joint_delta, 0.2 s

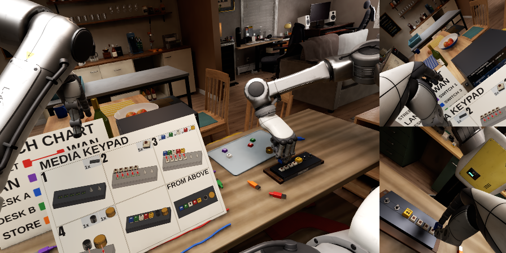R joints 100 45 -96 91 -43 95 53, 479 -84 73, 2 0 -100, -100 -8 -2, 3, tips 16 37 134, 17 64 135, 7 48 68, -11 47 61. L joints 62 91 -13 111 92 -100 38, 534 453 333, 0 0 -100, -100 0 0, 104, tips 9 10 133, 25 -112 135, 7 -113 135, -11 -113 131. Torso joints 540. Base. Camera -8 359 516, 86 -26 -43, -34 -93 -13

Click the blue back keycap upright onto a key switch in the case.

R485500494500503486514497t500507498i501492498m500500500r500500501 L499501500500500501499500 B500500500
